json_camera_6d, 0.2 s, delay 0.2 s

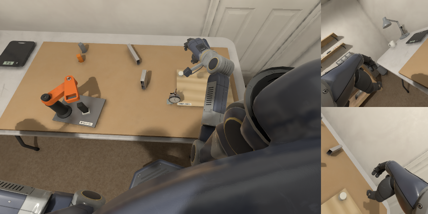R 140 -247 714, -3 -6 100, -37 -93 -6, 48, tips 15 15 124, 24 78 125, 6 78 125, -10 40 66, -21 39 60. L -632 122 472, -45 18 87, 76 59 27, 40, tips 15 -19 125, 24 -74 125, 6 -74 126, -10 -40 66, -21 -39 59. Base. Head -27 63. Camera 708, 0 -45 -89
{"right": {"position": [0.140, -0.247, 0.714], "rotation": [-0.928, 0.373, -0.007, -0.372, -0.926, -0.064], "gripper": 0.048, "thumb": [0.015, 0.015, 0.124], "index": [0.024, 0.078, 0.125], "middle": [0.006, 0.078, 0.125], "ring": [-0.010, 0.040, 0.066], "little": [-0.021, 0.039, 0.060]}, "left": {"position": [-0.632, 0.122, 0.472], "rotation": [0.465, -0.789, 0.401, 0.762, 0.587, 0.271], "gripper": 0.040, "thumb": [0.015, -0.019, 0.125], "index": [0.024, -0.074, 0.125], "middle": [0.006, -0.074, 0.126], "ring": [-0.010, -0.040, 0.066], "little": [-0.021, -0.039, 0.059]}, "base": [0.000, 0.000, 0.000], "head": [-0.475, 1.099]}

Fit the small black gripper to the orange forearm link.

{"right": {"position": [0.190, -0.242, 0.718], "rotation": [-0.779, 0.624, 0.052, -0.626, -0.779, -0.028], "gripper": 0.048, "thumb": [0.015, 0.015, 0.124], "index": [0.024, 0.079, 0.125], "middle": [0.006, 0.078, 0.125], "ring": [-0.010, 0.040, 0.066], "little": [-0.021, 0.040, 0.060]}, "left": {"position": [-0.632, 0.122, 0.472], "rotation": [0.465, -0.789, 0.401, 0.763, 0.587, 0.271], "gripper": 0.041, "thumb": [0.015, -0.020, 0.125], "index": [0.024, -0.074, 0.125], "middle": [0.006, -0.074, 0.126], "ring": [-0.010, -0.040, 0.066], "little": [-0.022, -0.039, 0.059]}, "base": [0.000, 0.000, 0.000], "head": [-0.474, 1.099]}
